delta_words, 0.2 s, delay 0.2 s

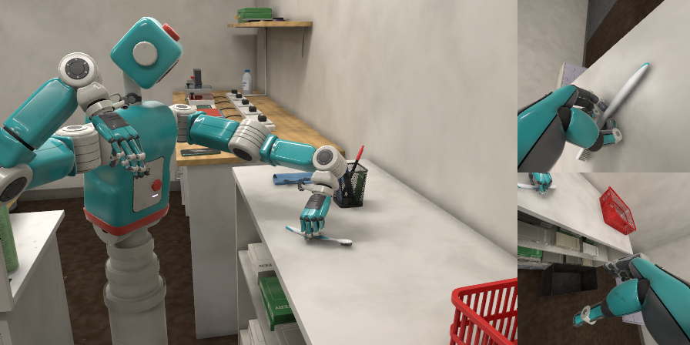R -216 215 679, 0 100 0, 83 0 -56, 63, tips 10 -8 81, 14 69 82, 3 70 83, -8 70 80, -19 69 68. L 110 410 803, 12 99 -10, 61 0 79, 7, tips 11 -17 72, 12 -38 72, 4 -28 49, -6 -27 43, -14 -25 39. Camera 409, 0 32 95, 100 0 0

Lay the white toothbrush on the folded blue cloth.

R right 0 tipaway 0 L right 1 down 2 away 1 tipaway 0 close 2t500498500i500501500m500500499r500500500l500500500
